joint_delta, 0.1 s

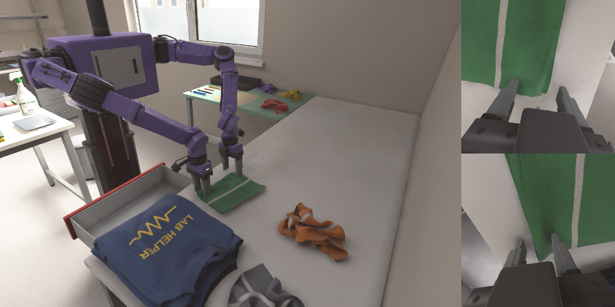R joints 88 1 51 70 -69 -60 3, 517 5 799, 10 -1 -99, 99 -11 10, 44. L joints 87 33 58 86 -80 -61 -22, 536 172 812, 11 -1 -99, -99 11 -11, 66. Torso joints 817. Base. Camera 1076 -549 1416, -52 69 -50, 79 61 0

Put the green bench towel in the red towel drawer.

R508504502507505496500500 B500500500
